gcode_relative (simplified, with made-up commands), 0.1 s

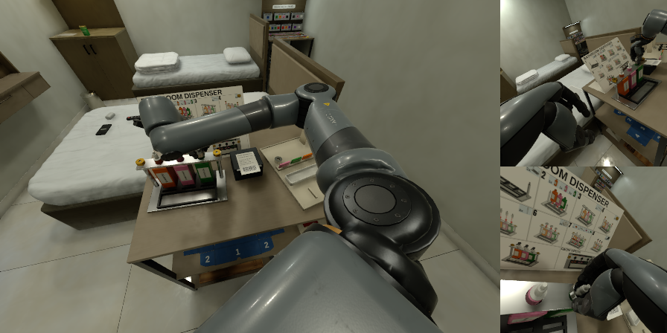R 560 -173 172, 1 1 -100, 51 -86 -1, 27, tips 17 24 123, 25 68 124, 6 66 124, -14 43 57. L 617 355 305, -16 -30 -94, -68 72 -12, 12, tips 17 -26 124, 25 -67 125, 6 -44 75, -13 -40 66. Base. Head -38 48. Camera 113 -49 566, 53 -41 -74, -62 -79 0

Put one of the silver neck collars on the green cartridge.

T1 G91 G1 X0.1 Y-0.5 Z0.8 A-0.5 B0.2 C-10.6 S11.8
